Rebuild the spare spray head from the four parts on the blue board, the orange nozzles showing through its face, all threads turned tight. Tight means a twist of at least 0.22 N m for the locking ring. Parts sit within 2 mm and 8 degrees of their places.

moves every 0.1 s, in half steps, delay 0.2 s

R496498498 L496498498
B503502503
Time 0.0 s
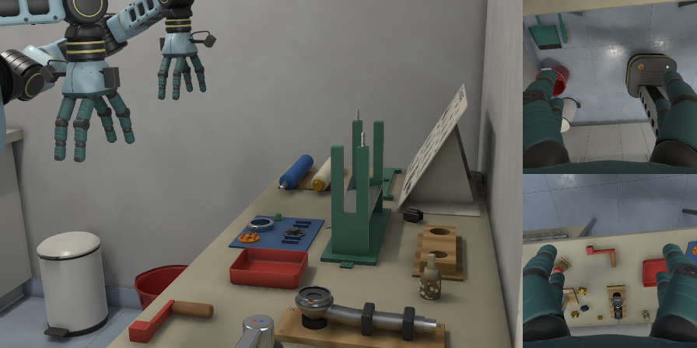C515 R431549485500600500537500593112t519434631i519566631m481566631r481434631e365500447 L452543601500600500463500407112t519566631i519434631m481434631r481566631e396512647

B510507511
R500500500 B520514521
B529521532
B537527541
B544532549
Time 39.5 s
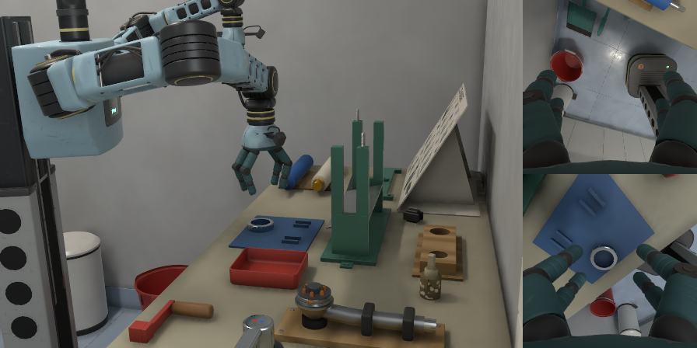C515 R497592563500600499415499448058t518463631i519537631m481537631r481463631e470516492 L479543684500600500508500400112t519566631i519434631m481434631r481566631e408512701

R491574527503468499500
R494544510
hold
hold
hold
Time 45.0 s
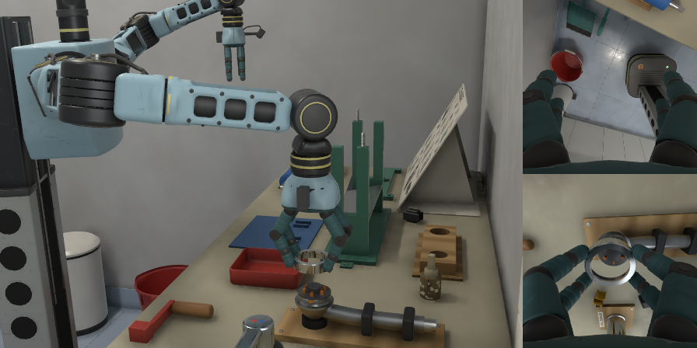C515 R516592460499600501595501469044t519471630i519530631m481530631r481471631e440525457 L479543683500600500508500400112t519566631i519434631m481434631r481566631e408512701

hold
hold
R496518498500488500500
R496536498500476500500
R496548498501470498500
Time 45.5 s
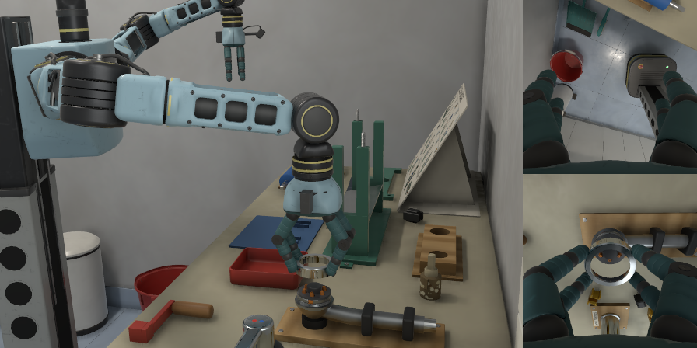C515 R516593459500600499596500471044t519471630i519530631m481530631r481471631e441526457 L479543683500600500508500400112t519566631i519434631m481434631r481566631e408512701

R498548499501472498500
R496542498
R498532499500490500500
R498518499
hold
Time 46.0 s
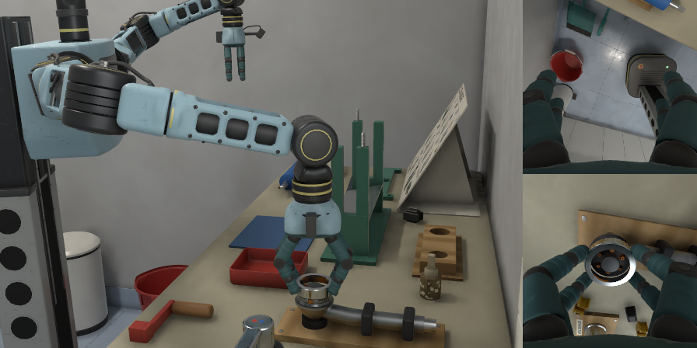C515 R516602459500600500599500488044t519471630i519530631m481530631r481471631e441528457 L479543683500600500508500400112t519566631i519434631m481434631r481566631e408512701

hold
hold
R498502499500514500500
R498502499500532500500
R498502499500572500500
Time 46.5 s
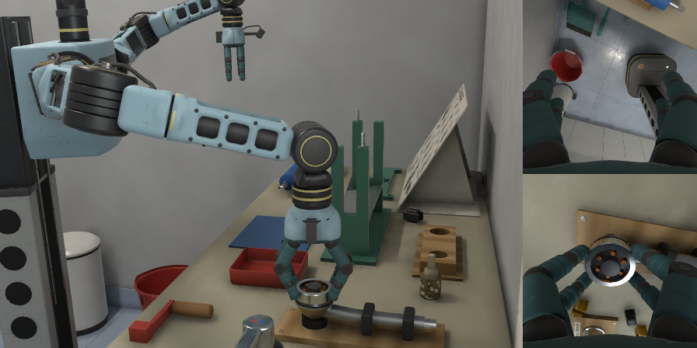C515 R516603459500600500599500488044t519470630i519530631m481530631r481471631e442528458 L479543683500600500508500400112t519566631i519434631m481434631r481566631e408512701

R498502499500608500500e503496503
R498502499501634498500
R498502499501646498500
R498502499501650498500
R498502499500652500500e503496503
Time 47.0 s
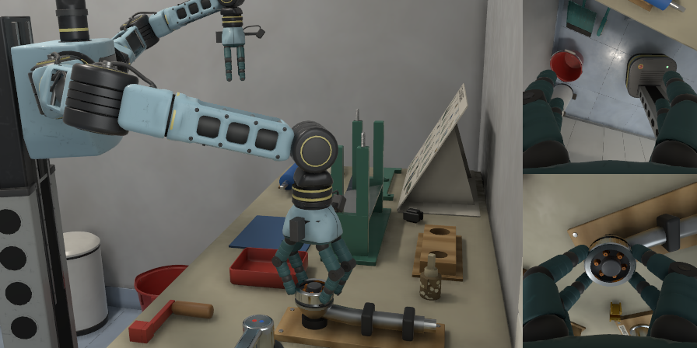C515 R516603459500600500575500434044t519470630i519530631m481530631r481471631e442528458 L479543684500600500508500400112t519566631i519434631m481434631r481566631e408512701

R498502499500652500500
R499502497500652500500
R499502497500652500500
R499502497500652500500
R499502497500652500500e503496503
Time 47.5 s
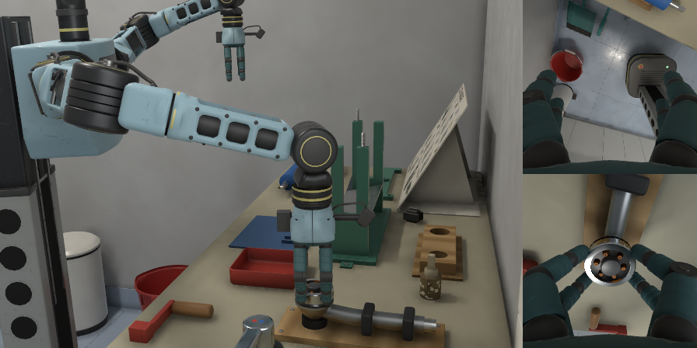C515 R516603459500600500481500402044t519470630i519530631m481530631r481471631e442528458 L479543684500600500508500400112t519566631i519434631m481434631r481566631e408512701

R499502497500652500500
R499502497500652500500
R496502498500652500500
R496502498500652500500
R496502498500652500500e499494502
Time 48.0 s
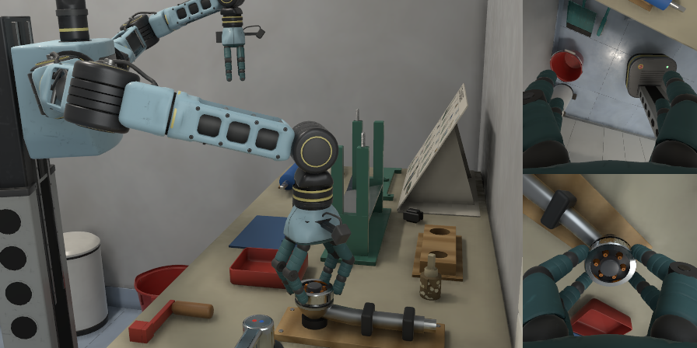C515 R516603459500600500406500467044t519471630i519530631m481530631r481471631e443527458 L479543684500600500508500400112t519566631i519434631m481434631r481566631e408512701

R496502498500652500500
R496502498500652500500
R496502498500652500500
R496502498500652500500
R496502498500652500500e505492504
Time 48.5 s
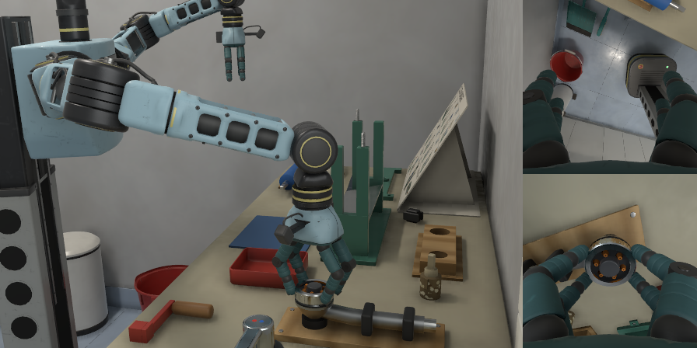C515 R516603459501600500424500565044t519470630i519530631m481530631r481471631e442527458 L479543683500600500508500400112t519566631i519434631m481434631r481566631e408512701

R496502498500652500500
R496502498500652500500e502502501
R496502498502652501500
R498502499502652501500
R498502499500650500500
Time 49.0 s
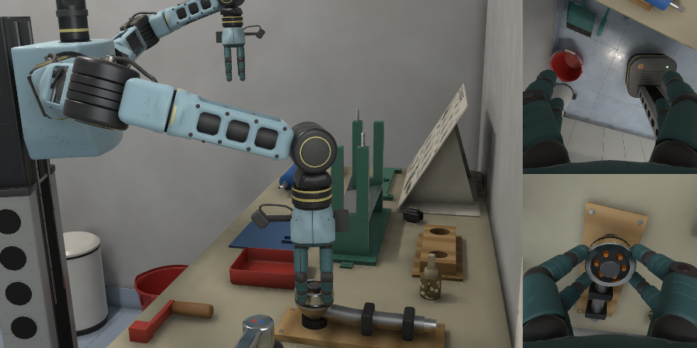C515 R516603459501600500518500598044t519470630i519530631m481530631r481471631e442526458 L479543684500600500508500400112t519566631i519434631m481434631r481566631e408512701

R497502501500636500500
R497502501500616500500
R498502499500578500500
R498502499500544500500
hold
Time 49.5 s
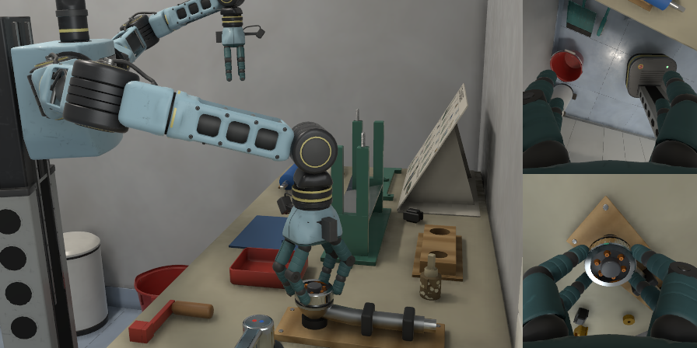C515 R516603459500600499590500544044t519471630i519530631m481530631r481471631e442527458 L479543683500600500508500400112t519566631i519434631m481434631r481566631e408512701

hold
hold
hold
R498500499500496500500t500504500i500494499m500494499r500507499
R498500499500490500500t500499500i500501500m500499500r500500501
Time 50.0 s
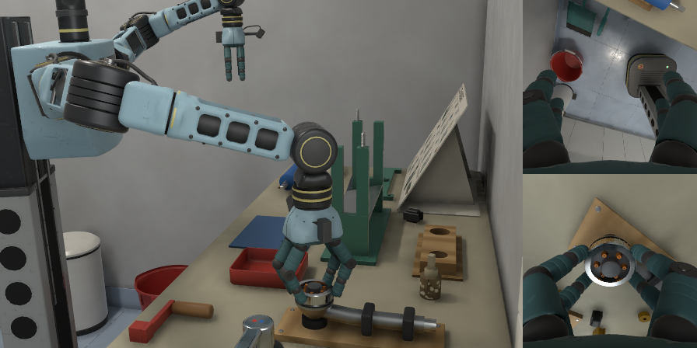C515 R516603459500600499595500532044t519470630i519530631m481530631r481471631e442527458 L479543683500600500508500400112t519566631i519434631m481434631r481566631e408512701

R498502499500470500500t500498500i500502500m500502500r500498500
R498502499500446500500t500496500i500504500m500504500r500496500
R497502501500412500500m500504500
R497500501500384500500e502500501
R497498501500366500500r500497500
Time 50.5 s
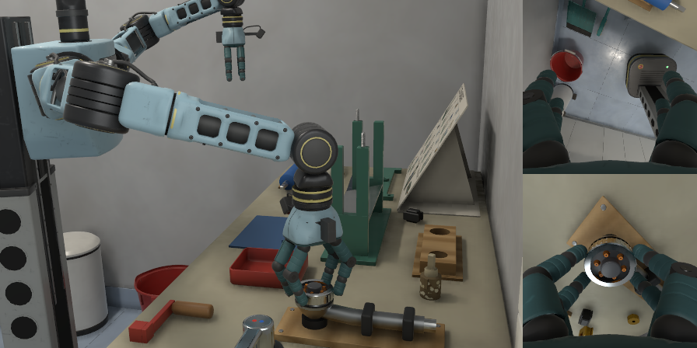C515 R516604459500600499587500549050t519467631i519533631m481532631r481468631e442527458 L479543683500600500508500400112t519566631i519434631m481434631r481566631e408512701

R498498499500358500500t500499500
R498498499500354500500
R498498499500354500500m500501500
R497498501500352500500e506500502
R497498501500352500500
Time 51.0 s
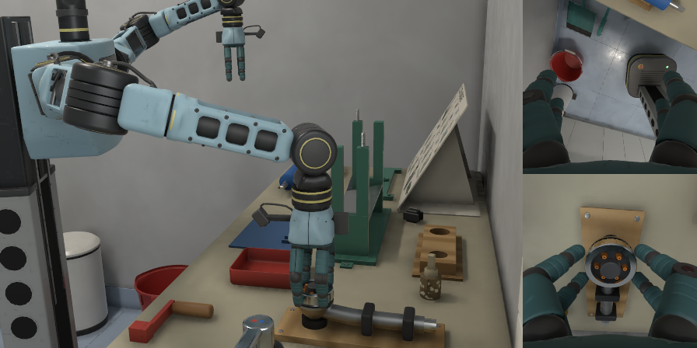C515 R516604459500600500512500599053t519466631i519534631m481534631r481465631e442528458 L479543683500600500508500400112t519566631i519434631m481434631r481566631e408512701

R497498501500352500500
R499498502500354500500
R498500499498354499500
R498500499498354499500
R498500499498352499500e503498503
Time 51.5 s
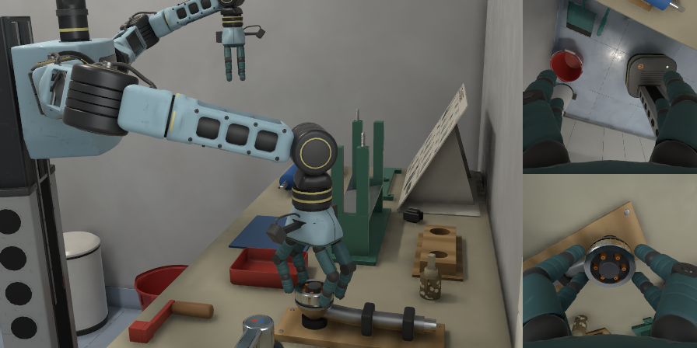C515 R516604459500600500422500562053t519465631i519534631m481535631r481465631e442528458 L479543683500600500508500400112t519566631i519434631m481434631r481566631e408512701

R497498501500352500500
R499498502500352500500
R497498501500354500500
R498498499500354500500
R498498499500354500500
